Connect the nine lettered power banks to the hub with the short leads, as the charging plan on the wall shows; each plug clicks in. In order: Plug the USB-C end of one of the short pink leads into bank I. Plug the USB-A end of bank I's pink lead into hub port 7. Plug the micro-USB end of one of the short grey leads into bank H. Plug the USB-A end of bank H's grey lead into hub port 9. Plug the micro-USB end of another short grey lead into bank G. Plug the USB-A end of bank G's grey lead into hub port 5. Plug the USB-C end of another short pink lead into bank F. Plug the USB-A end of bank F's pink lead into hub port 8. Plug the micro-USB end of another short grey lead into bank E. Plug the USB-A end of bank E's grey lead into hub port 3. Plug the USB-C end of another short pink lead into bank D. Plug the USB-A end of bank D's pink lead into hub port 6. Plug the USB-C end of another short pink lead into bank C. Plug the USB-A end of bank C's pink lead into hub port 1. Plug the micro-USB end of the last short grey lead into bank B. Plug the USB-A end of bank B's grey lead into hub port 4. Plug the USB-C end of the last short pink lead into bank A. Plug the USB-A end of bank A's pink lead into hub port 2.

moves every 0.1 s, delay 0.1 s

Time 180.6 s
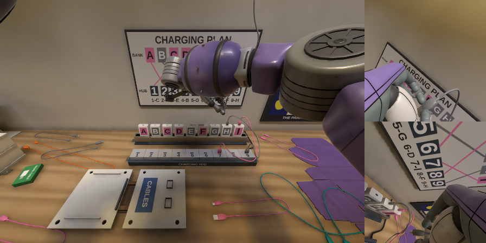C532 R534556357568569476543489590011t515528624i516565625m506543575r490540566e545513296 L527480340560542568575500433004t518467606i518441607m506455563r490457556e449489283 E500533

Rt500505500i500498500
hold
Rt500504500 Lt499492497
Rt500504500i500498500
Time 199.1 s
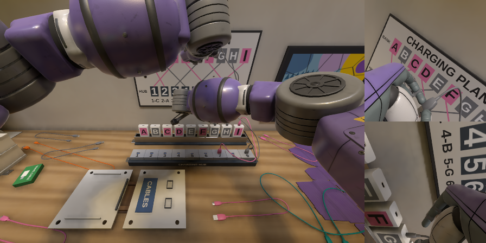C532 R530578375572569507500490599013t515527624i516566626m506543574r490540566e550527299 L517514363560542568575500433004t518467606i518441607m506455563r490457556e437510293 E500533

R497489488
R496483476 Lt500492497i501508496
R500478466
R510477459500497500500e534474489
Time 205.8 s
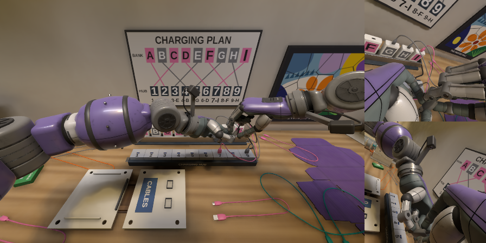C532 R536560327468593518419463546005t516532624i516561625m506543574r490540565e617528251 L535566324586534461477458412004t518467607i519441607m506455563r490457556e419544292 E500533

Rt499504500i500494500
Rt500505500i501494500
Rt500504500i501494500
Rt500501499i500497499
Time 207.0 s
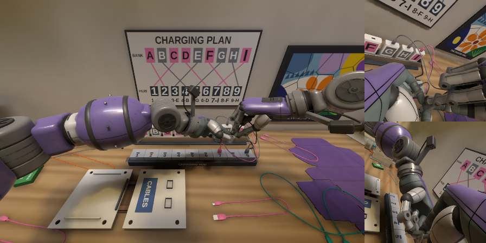C532 R536560327468593518419463546000t514535625i517552626m506543569r490540561e617528251 L536566324586534461477458412005t518468607i519440608m506455563r490457556e419544292 E500533

Rm500500497r500501497 Lt500503501i500498500
Lt500505500i499493500m500501502r500501502
Lm500501506r500501505
Rm500501498r500501498 Lt499503499m500502507r500501506
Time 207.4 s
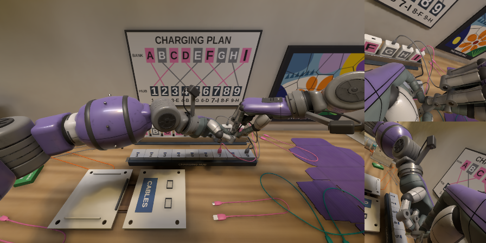C532 R536560327468593518419463546000t514535625i516552626m506543566r490541558e617528251 L535566324586534461477458412011t518471608i518437608m506455563r490458556e419544292 E500533

Li499498500m500501507r500501506
L499500500m500500506r500501505
Rm500501498r500501499 L495502501r500501504
L490503501
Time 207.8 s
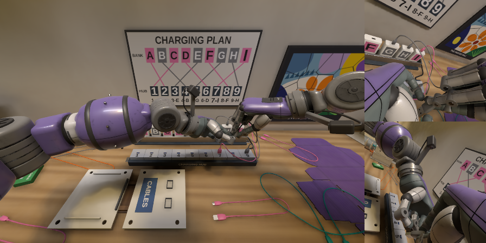C532 R536560327468593518419463546000t514535625i516552626m506544564r490542556e617528251 L535566324586534461477458412015t517474607i517432608m506457572r490459563e419544292 E500533

L481503504m500500501
L472500507500500501500e481500491
R506497500 L462494511501501502500e476497488
R511494500500501499500 L456488511503503503500e474495486
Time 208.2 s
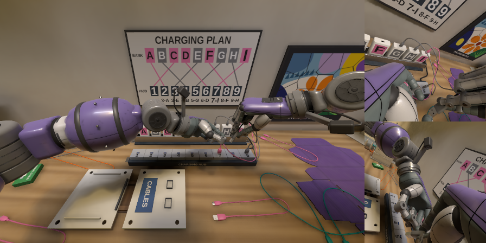C532 R536560327468593518419463546000t514535625i516552626m506545562r490543555e617528251 L528567326586534461477458412015t517474607i517432608m506457574r490460566e413544289 E500533

R512493502500504497500 L450488506507505507500e472493483
R507494504500509494500 L444488499511507511500e470489480
R492499508500516490500 L442488494513509513500e468487476
R478504511501522486500 L440489493514510514500e470487475
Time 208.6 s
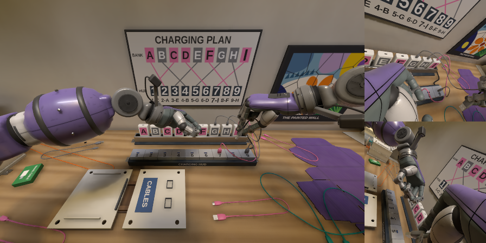C532 R540558328473594520421466551000t514535625i516552626m506545562r490543555e618527249 L508562328580545460476464410015t517474607i517432608m506457574r490460566e402541282 E500533

R469506513502525484500e478475535 L440490492514511515500e473487474
R468506514503526484500 L440490492514511516500
R468507515503526485500 L441490492514511515500
R467507516503527485500 L441490491514511515500
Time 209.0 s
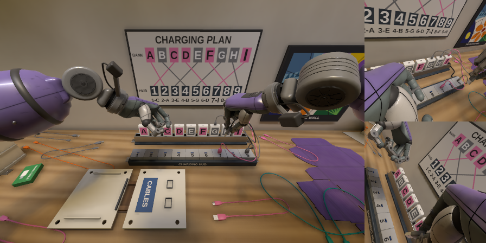C532 R531560333500597525436481574000t514535625i516552626m506545562r490543555e610518261 L483559325563568461469476408015t517474607i517432608m506457574r490460566e390536271 E500533

R467507516503527485500 L441491491514510515500
R467508516503526484500e426476548 L440491491514510515500e480491470
R468509515502525484500e420481540 L441491491514510515500
R469510515502525484500e416489533 L442491491514510515500
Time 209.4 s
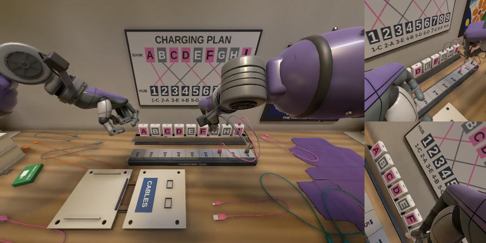C532 R519563339530593523464488593000t514535625i517552626m506545562r490543555e585508282 L457556322541586470460488409015t517474607i517432608m506457574r490460566e381533259 E500533

R471512515502525485500 L442491491514510515500
R473514513502522486500 L441491491514510515500
R481520508501515490500 L442492491514510515500
R490528504501508494500 L445492490513509514500
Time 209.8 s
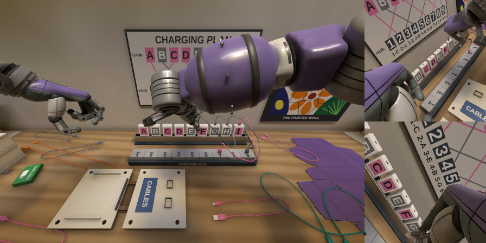C532 R509567345554583511495490599000t514535625i517552626m506545562r490543555e553507293 L432552318519597484449496414015t517474607i517432608m506457574r490460566e375532246 E500533

R497534502 L455494492511508512500
R499534500e493516505 L469496495508506509500
R500527500 L485499498
R500518500 L495499499
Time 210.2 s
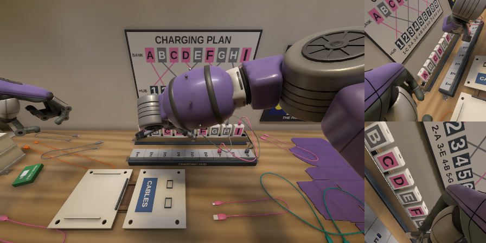C532 R506579346559580508502489599000t514535625i517552626m506545562r490543555e544514296 L413550316502600499440500420015t517474607i517432608m506457574r490460566e372533236 E500533

R500510500
hold
hold
hold
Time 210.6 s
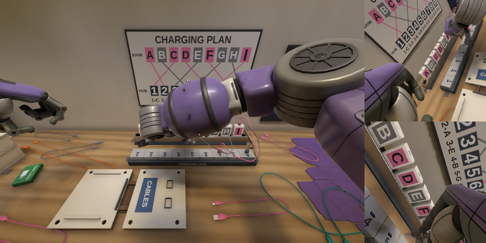C532 R506584346559580508502489599000t514535625i517552626m506545562r490543555e544517297 L412550315500600500440500420015t517474607i517432608m506457574r490460566e372533235 E500533

R501503501499502501500
R501508502498504502500
R501514503497507504500
R501517503497509505500
R501516503498508504500
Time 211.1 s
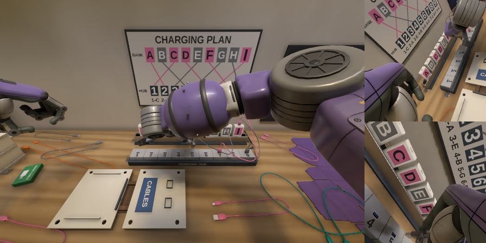C532 R506587346557582503508491599000t514535625i517552626m506545562r490543555e543520297 L412550315500600500440500420015t517474607i517432608m506457574r490460566e372533235 E500533

R501513502498505503500
R501509501
R501504501500501501500
R500502500
